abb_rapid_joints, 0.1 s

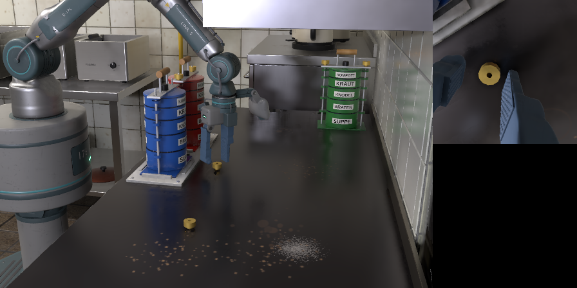R joints 12 46 92 0 42 40, 621 -124 31, -1 0 -100, 78 62 -1, 45. Torso joints 19. Base. Camera 770 -1426 505, -12 94 -32, 99 13 0
MoveAbsJ [11.8,46.2,91.5,-0.2,42.4,40.1], vmax, fine, tool0;
g_MoveTo 45.1;
Set_torso [18.6];
Set_base [0.0,0.0,0.0];

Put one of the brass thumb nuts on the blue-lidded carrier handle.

MoveAbsJ [12.1,47.2,92.1,-0.2,40.6,39.8], vmax, fine, tool0;
Set_base [0.0,0.2,0.0];
